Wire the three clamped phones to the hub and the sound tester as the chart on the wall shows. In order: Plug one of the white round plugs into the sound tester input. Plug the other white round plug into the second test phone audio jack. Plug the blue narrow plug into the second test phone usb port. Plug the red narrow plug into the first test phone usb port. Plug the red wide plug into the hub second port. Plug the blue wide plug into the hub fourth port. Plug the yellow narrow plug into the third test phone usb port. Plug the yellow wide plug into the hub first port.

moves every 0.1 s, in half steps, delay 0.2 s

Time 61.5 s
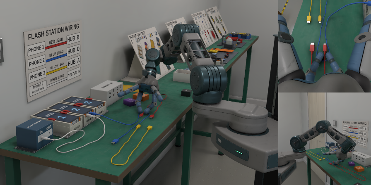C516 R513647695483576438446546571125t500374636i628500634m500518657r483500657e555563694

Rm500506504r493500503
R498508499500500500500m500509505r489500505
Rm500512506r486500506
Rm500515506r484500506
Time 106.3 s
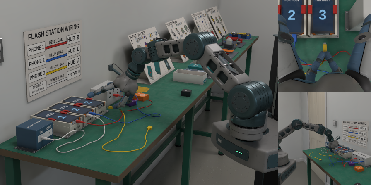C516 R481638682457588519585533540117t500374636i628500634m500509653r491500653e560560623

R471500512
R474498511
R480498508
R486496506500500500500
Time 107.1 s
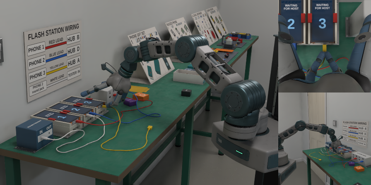C516 R475638685458589518586533540117t500374636i628500634m500510653r490500654e553563626

R497502501502498501500
R498502499498498495500
R498502499495500488500
R495500502497500489500
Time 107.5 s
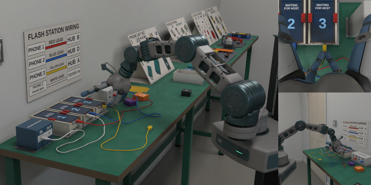C516 R475638685458589518586532540117t500374636i628500634m500510653r490500654e553563626

R492500503498500495500
R489498503
R487498504
hold
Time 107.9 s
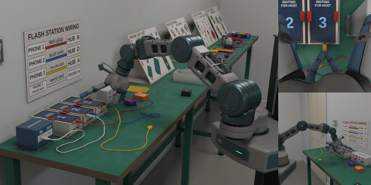C516 R475638685464592516588528539117t500374636i628500634m500510653r490500654e550564627

hold
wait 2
R487502504
R486502506
R484500505
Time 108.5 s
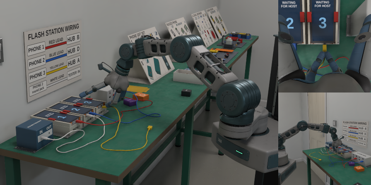C516 R474637685465592515588527539117t500374636i628500634m500510654r490500654e549564628

R483502507
hold
hold
R480502508
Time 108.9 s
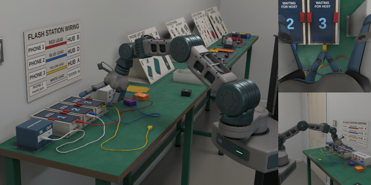C516 R474637686465592515588527539117t500374636i628500634m500510653r490500654e549564628

R478502509
R478504509
hold
hold
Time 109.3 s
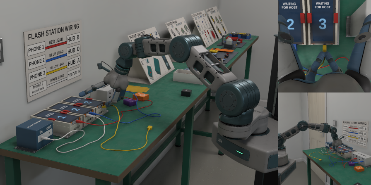C516 R474637686465592515588527539117t500374636i628500634m500510653r490500654e548564629

R484510505
R489510503
R496512500
hold
hold
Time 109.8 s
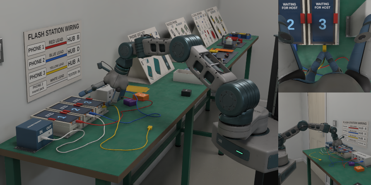C516 R474637686465592515588527539117t500374636i628500634m500510653r490500654e548564628

hold
hold
R500504500
R505504498502500505500
R509506496506500514500
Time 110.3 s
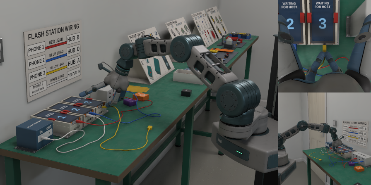C516 R474637686464592516588528539117t500374636i628500634m500510653r490500654e549564628

R510504494509500522500
R504502497510500521500e536502487
R495500502506500514500
R489500503
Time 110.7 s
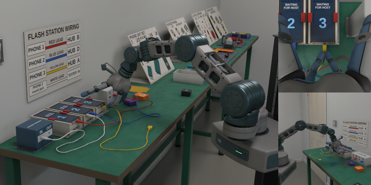C516 R475638685456588519585534540117t500374636i628500634m500510653r490500654e555562625

R488496505
hold
hold
R495500502
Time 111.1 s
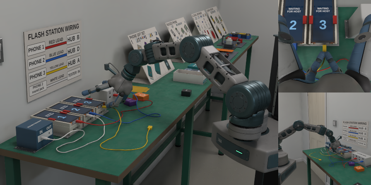C516 R475638685451585521583538541117t500374636i628500634m500510653r490500654e557563625

R500502500500500500500
R501502498497500489500
R500502500493500478500
R496500500490500472500
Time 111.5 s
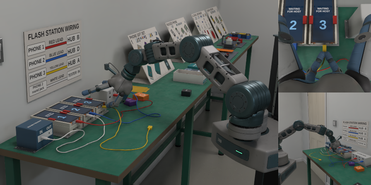C516 R475638685451585521583538541117t500374636i628500634m500510653r490500654e557563625

R494500504487500473500
R491500504489500481500
R488500505495500488500
R489498503
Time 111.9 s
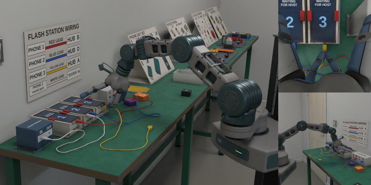C516 R475638685466593515588526539117t500374636i628500634m500510653r490500654e549564628

R488500505
hold
hold
R489502503
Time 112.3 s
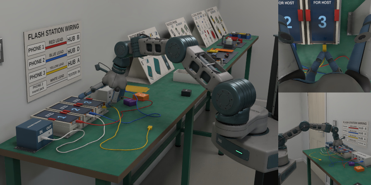C516 R474638686472595512590522538117t500374636i628500634m500510653r490500654e545565630

hold
hold
R495502502
R500502500502500505500
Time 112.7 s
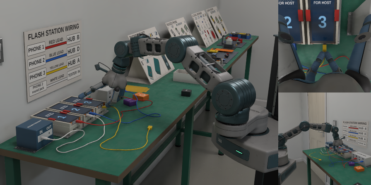C516 R474638686472595512590522538117t500374636i628500634m500510653r490500654e545565630

R506504496505500512500
R509504496509500518500
R510502494512500524500
R508502497514500530500e557498477
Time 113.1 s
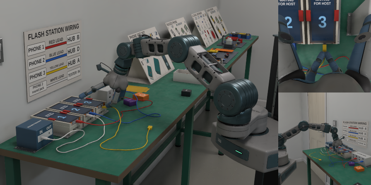C516 R475638685467593514589526539117t500374636i628500634m500510653r490500654e547564629

R505502498513500531500
R505502498510500528500
R497500501507500517500e519486494
R491498504
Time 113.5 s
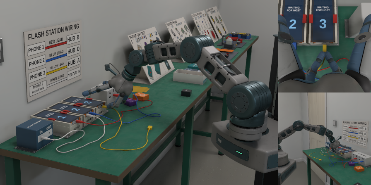C516 R476638685449583522582539542117t500374636i628500634m500510653r490500654e558563624

R488498505
R489496503
R491496504
hold
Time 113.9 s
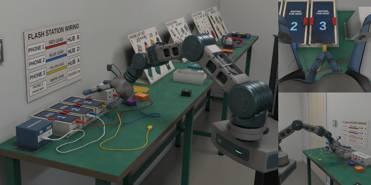C516 R475638685445580524580542542117t500374636i628500634m500510653r490500654e560562624

hold
hold
R488498505
R486498506
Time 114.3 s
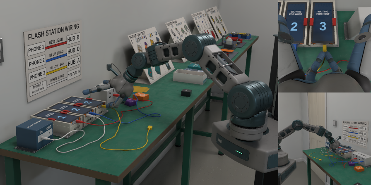C516 R475638685445580523580542542117t500374636i628500634m500510653r490500654e560562624

R483496507
R484498505
hold
hold
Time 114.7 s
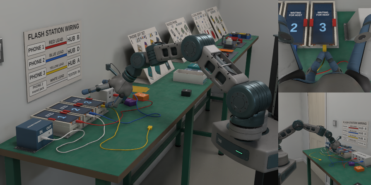C516 R474638686446581523580542542117t500374636i628500634m500510654r490500654e559562624

R489500503
R492500503
R497500501
R501502498
R503502499
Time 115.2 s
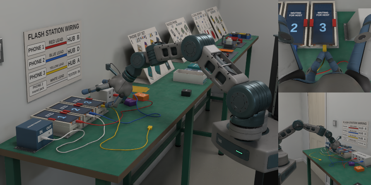C516 R474638686446581523580542542117t500374636i628500634m500510654r490500654e559562624

hold
hold
Rm500508500r492500500
hold
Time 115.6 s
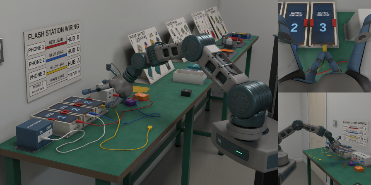C516 R474638686445580524580542543117t500374636i628500634m500510653r490500654e559562624

Rm500508500r492500500
Rm500508500r492500500
Rm500503502r497500502
Rm500500503r499500503
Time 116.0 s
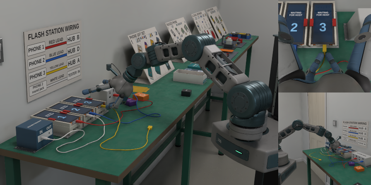C516 R474638686445580524580542542124t500374636i628500634m500517653r483500653e559562624

Rm500497502r503500502
Rm500498502r502500502
Rm500499502
hold
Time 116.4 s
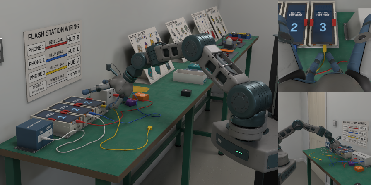C516 R474638686445580524580542542125t500374636i628500634m500518656r482500656e559562624

Rr500500501
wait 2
R505490496500502500500
R511478492500506500500
R523466487502516501500
R531462480501526503500
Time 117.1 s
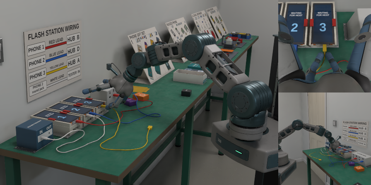C516 R475636685445580525581542541125t500374636i628500634m500518658r482500658e561560623

R536464474502534501500e522452448
R540474471500538500500
R537484467500540500500
R539490464501540498500
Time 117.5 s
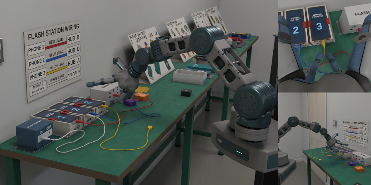C516 R481629681450579535586544526125t500374636i628500634m500518658r482500658e565554616

R542492463501540498500
R539496464501540498500
R540500462503540499500
R539504459503540499500
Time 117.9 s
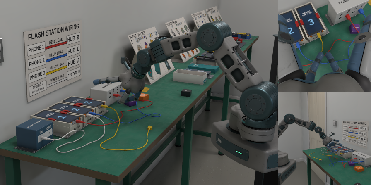C516 R490627674461579548590544500125t500374636i628500634m500518658r482500658e569548606

R537506458501540498500
R536506460501540498500
R536508460501540498500
R534510459503540499500
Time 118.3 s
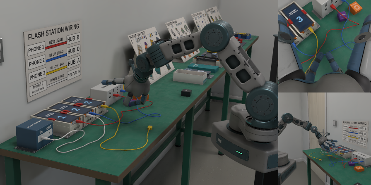C516 R500628666478578558585545473125t500374636i628500634m500518658r482500658e569547596

R534514459503542499500e484542474
R534516461501542498500e490572479
R534518461501540498500e485584481
R531522462501538498500e476576481
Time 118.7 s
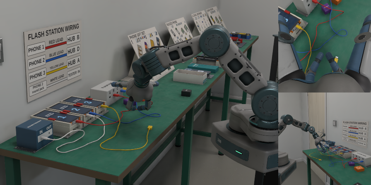C516 R506630659493577563575545453125t500374636i628500634m500518658r482500658e567550592

R530530464501538498500e469570482
R529534465501536498500e462564483
R524538470501530498500e470556484
R518540478501520498500e480552490
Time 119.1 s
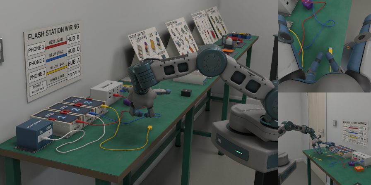C516 R514635650512577562558546432125t500374636i628500634m500518658r482500658e563568587

R512530486501510498500e488538494
R505518494e495522497
hold
hold
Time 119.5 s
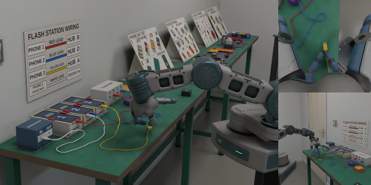C516 R517641647519577561551546427125t500374636i628500634m500518658r482500658e560575586

hold
hold
R503506504500496500500
R505512507500494500500
R509520514500488500500
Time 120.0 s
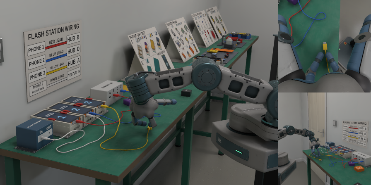C516 R517642647519577561552545427125t500374636i628500634m500518658r482500658e560576586

R508526515500486500500
R508526511500488500500
R504524506
R501516503
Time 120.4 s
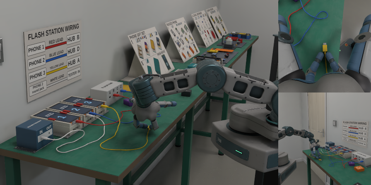C516 R519646650514577563558545432125t500374636i628500634m500518658r482500658e567580589

R502514501m500503501r498500501
Rm500507503r494500503
Rm500511504r490500504
Rm500515506r486500506
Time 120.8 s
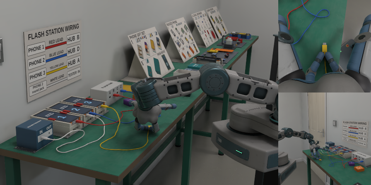C516 R519648650512577563558546433121t500374636i628500634m500514656r486500656e567582589

Rm500518506r483500506
Rr481500507
Rm500483490r517500490
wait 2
Rm499491495r509501495
Rm499490495r509501495
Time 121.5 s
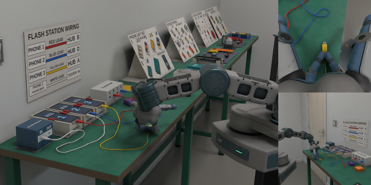C516 R519649650513577563559545433116t500374636i628500634m500509653r491500653e567582589

Rr509501495
Rr509501495
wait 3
R500488504497500501500
R498470508496500500500
R495442522492500503500
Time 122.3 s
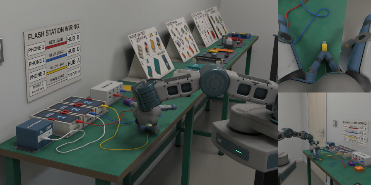C516 R519649650513577563559545433116t500374636i628500634m500509653r491500653e568581589

R492424534487500503500
R489418557485500503500
R484428570485498503500
R482446579486490502500
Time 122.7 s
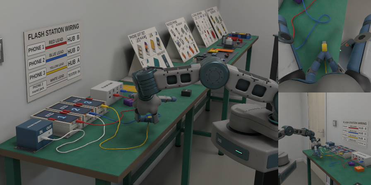C516 R518639654512580559558542430116t500374636i628500634m500509654r491500653e567575592

R480460578486482502500
R484474570488474501500
R485484560492468503500e517502540
R486492554494464504500
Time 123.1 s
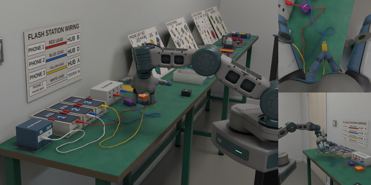C516 R514627669507586550562535430116t500374636i628500634m500509654r491500654e563567601

R484496553495460502500
R484498553496460500500
R482500552497462501500e523480534
R482504552499462502500e519468532
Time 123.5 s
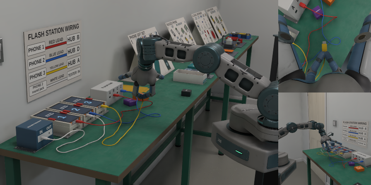C516 R511624681495589545578532446116t500374636i628500634m500509654r491500654e567568609

R481506551499460502500e516472531
R479510550499460502500e507492535
R480510548498460504500e504502540
R480512548500460504500e498504544
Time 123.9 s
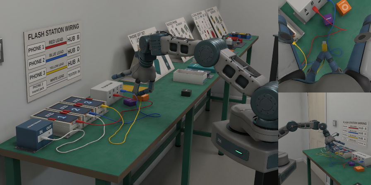C516 R507625691484590541590530469116t500374636i628500634m500509654r491500654e569563616

R477514549501460503500e490502542
R474520545499460502500e480504548
R473522544499462502500e477508549
R474524543499462502500e475514553
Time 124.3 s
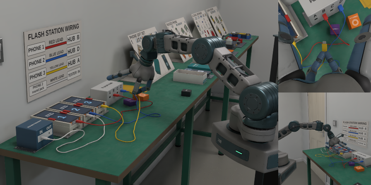C516 R502627703472590534595531499116t500374636i628500634m500509654r491500654e566564626

R470524541499460502500
R469528538498462504500
R469532534498466504500
R468530526499474502500
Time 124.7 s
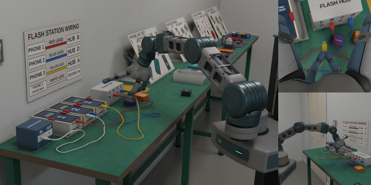C516 R497631710465590526593530522116t500374636i628500634m500509654r491500654e562567635

R469528520499482502500
R477520513
R490512506
hold
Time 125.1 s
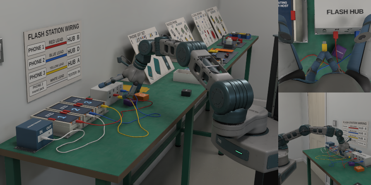C516 R491637716460590518587531539116t500374636i628500634m500509654r491500654e556573646

hold
hold
R491500504
R481502506500502500500
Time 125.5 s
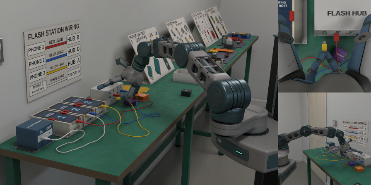C516 R489639717459590517586532540116t500374636i628500634m500509654r491500654e555574647

R472502510500504500500
R469500511500506500500
R473498509
R480498508
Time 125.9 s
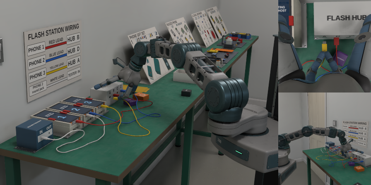C516 R485639719459590518587532538116t500374636i628500634m500509654r491500654e552574648

R488496505502500501500
R489496503
hold
R490500502
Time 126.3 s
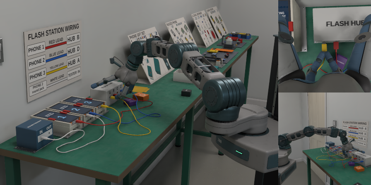C516 R482639720460590519588531537116t500374636i628500634m500509654r491500654e549575650

hold
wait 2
R489500503
R484498505
R480498508
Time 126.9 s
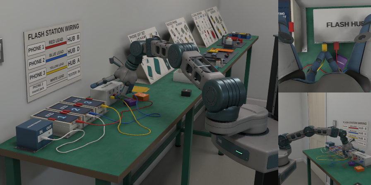C516 R482639720460590519588531537116t500374636i628500634m500509654r490500654e549575650

R478498507
R484500505
hold
R487498503
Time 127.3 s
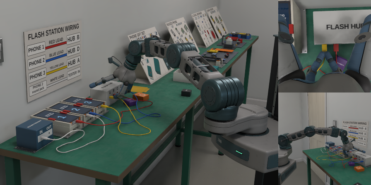C516 R481638721461590518588531537117t500374636i628500634m500509654r490500654e547575651

R490500502
R496500498
R499502497
R499502497
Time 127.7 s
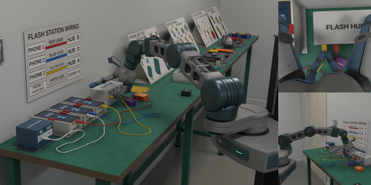C516 R481638721460590519588531537117t500374636i628500634m500509654r490500654e548575651

R499502497
hold
hold
Rm500508500r492500500
